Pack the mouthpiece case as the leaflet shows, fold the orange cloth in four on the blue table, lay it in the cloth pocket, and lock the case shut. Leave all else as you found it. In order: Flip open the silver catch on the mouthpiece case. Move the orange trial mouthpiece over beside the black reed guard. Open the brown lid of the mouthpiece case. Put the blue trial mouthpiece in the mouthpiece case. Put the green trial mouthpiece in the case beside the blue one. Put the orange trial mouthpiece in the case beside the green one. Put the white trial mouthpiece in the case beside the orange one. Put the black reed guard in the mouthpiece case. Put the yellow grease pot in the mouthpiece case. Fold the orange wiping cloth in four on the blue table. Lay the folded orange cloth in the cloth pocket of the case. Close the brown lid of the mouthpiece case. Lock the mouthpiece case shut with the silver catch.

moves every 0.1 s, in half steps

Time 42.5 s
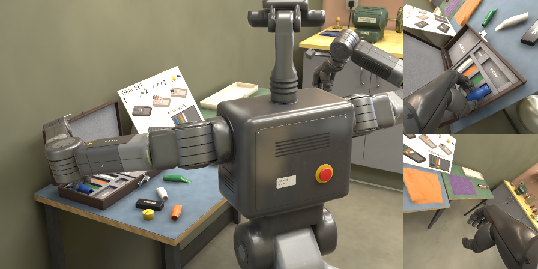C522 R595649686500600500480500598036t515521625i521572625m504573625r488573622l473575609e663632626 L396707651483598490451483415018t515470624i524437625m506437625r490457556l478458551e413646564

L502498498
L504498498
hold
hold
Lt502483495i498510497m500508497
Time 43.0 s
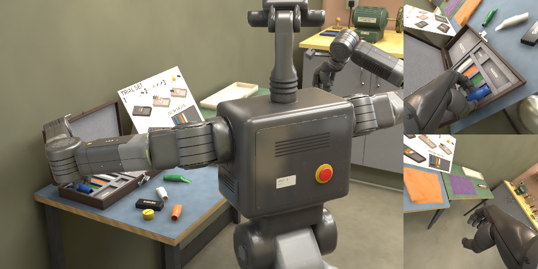C522 R594649686500600500480500598036t515521625i521572625m504573625r488573622l473575609e663632626 L396707651483598490451483415018t515470624i524437625m506437625r490457556l478458551e412646564

Lt501494499i499503499m500503499
Lt500501500i500499500m500499500
Lt500501500m500498500
Lt500501500i501498500m500498500
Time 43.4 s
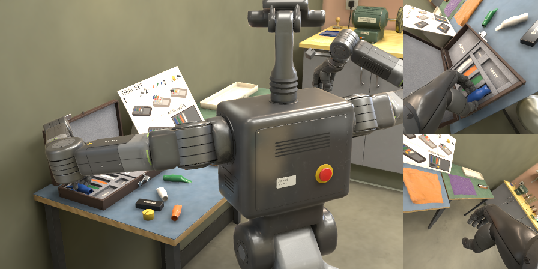C522 R595649686500600500480500598036t515521625i521572625m504573625r488573622l473575609e663632626 L396707651483598490451483415022t514473625i524436626m506435625r490457556l478458551e412646563

Lt501502500i500497500m500497500
Lt501503500i500496500
Li500495500
hold
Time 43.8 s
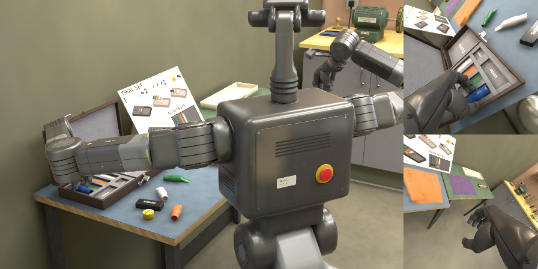C522 R595649686500600500480500598036t515521625i521572625m504573625r488573622l473575609e663632626 L396707651483598490451483415027t515475625i524433625m506433625r490457556l478458551e412646563

hold
L500496500i500497501
L502480498
L507462493502500498500
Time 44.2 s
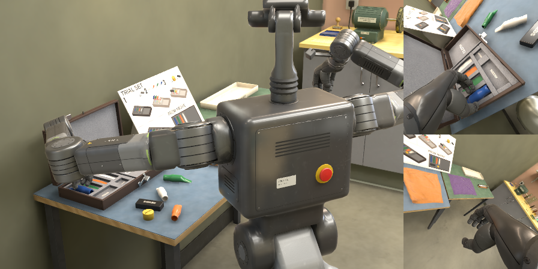C522 R595649686500600500480500598036t515521625i521572625m504573625r488573622l473575609e663632626 L397705650483598490451483415029t515475625i524430626m506433625r490457556l478458551e412645563

L530448479503500494500i500501500r500501502l500501501
L559446461505500490500t500499500i500502499m500499500r500502506l500500503
L578450447507500487500r500501504l500501504
L585454443509498485500r500503504l501503504
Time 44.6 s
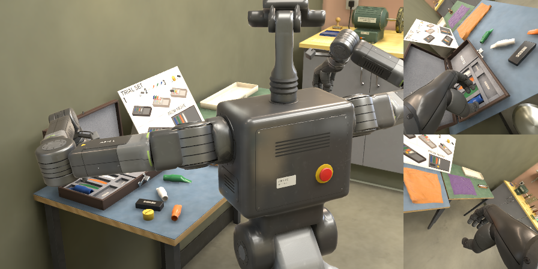C522 R595649686500600500480500598036t515521625i521572625m504573625r488573622l473575609e663632626 L408695643489599494450490414028t515475625i524432625m506432625r490459560l478459554e410642553

L585460443509498483500r500502504l501502505
L582462447509500485500
L567470458507500487500
L550476470505500490500r500500502l500500502
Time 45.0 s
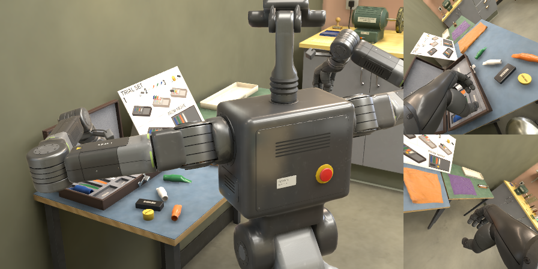C522 R595649686500600500480500598036t515521625i521572625m504573625r488573622l473575609e663632626 L423688634498600500450499413028t515475625i524432625m507432625r490461564l479461559e408639538

L527486484
Lr500499501
Lr500499501
hold
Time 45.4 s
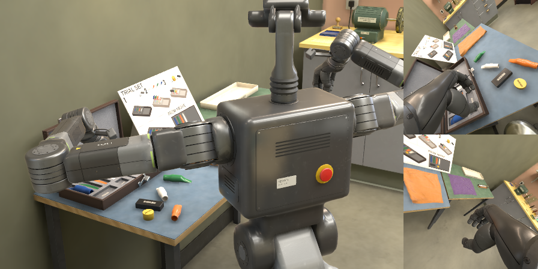C522 R595649686500600500480500598036t515521625i521572625m504573625r488573622l473575609e663632626 L426687632500600500450500413028t515475625i524432625m507432625r490460566l478461560e409638536

hold
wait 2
L498500502
hold
hold
